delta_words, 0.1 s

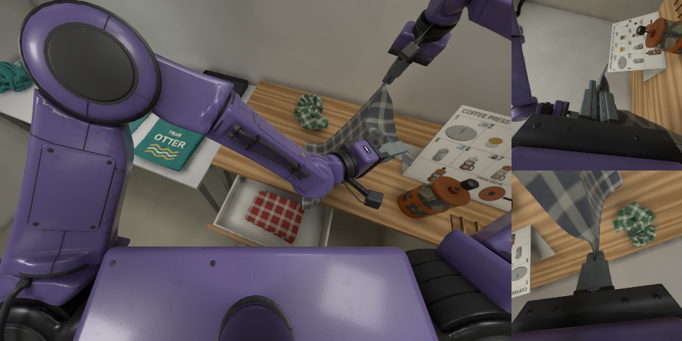R 392 312 474, 8 98 19, -83 -4 56, 3. L 314 315 219, 95 0 30, 0 100 0, 6. Base. Head 0 62. Camera 1522, 0 88 47, 100 0 0

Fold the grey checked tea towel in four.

R left 3 up 5 tipaway 0 open 2 L left 3 up 2 close 6 B500500500
